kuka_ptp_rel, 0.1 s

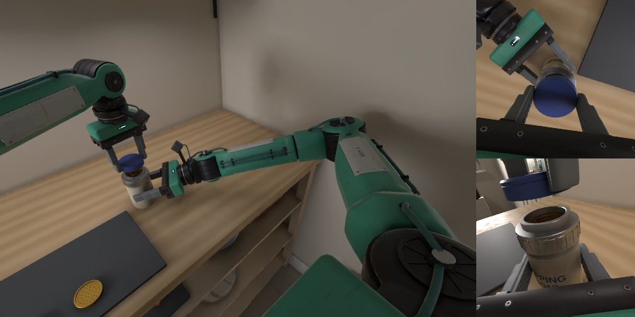R joints 78 54 -99 101 10 18 -114, 650 -124 52, 41 90 -18, 91 -41 0, 64. L joints 101 -5 -90 58 100 -94 -103, 649 -127 153, 0 0 -100, -23 97 0, 61. Torso joints 560. Base. Camera 123 -57 504, 62 -50 -61, -63 -77 0

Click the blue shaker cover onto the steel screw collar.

R: GRIP(55.0)
L: PTP_REL {A1 -0.25, A2 0.11, A3 -0.07, A4 0.20, A5 -0.18, A6 0.19, A7 0.06}
L: GRIP(51.1)
